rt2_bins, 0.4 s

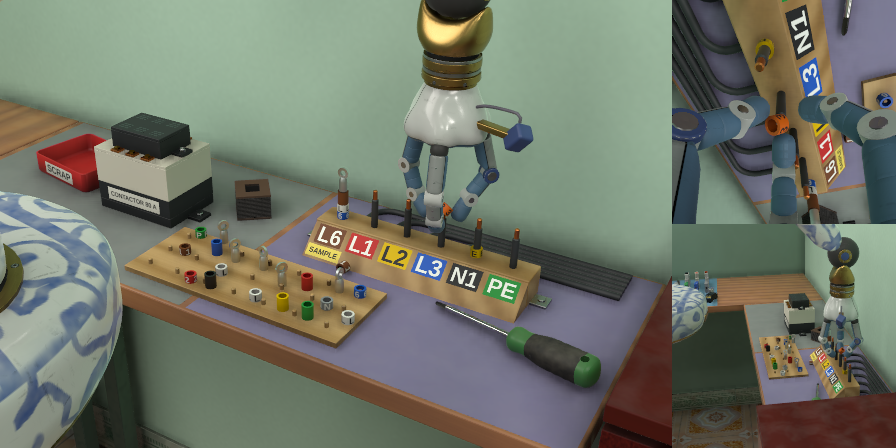R 586 -109 793, 0 0 -100, -78 62 0, 25, tips 0 -20 146, 18 10 146, -18 10 146. Base. Camera -151 -544 1243, 69 54 -48, 62 -78 1

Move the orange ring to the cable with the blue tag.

0 126 129 130 128 128 128 210 128 128 128 128 128 128 128 128 128 128 128 128
